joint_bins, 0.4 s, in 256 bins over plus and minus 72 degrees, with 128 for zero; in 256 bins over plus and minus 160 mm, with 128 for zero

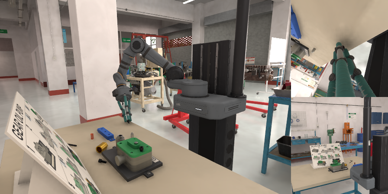R joints 93 -46 44 110 24 67 -82, 350 -236 827, 19 62 -76, -23 -72 -65, 16. Torso joints 686. Base. Camera 815 610 1139, -56 -80 -19, -82 58 -3

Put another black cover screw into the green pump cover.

111 127 114 133 124 128 183 20 128 128 128 128
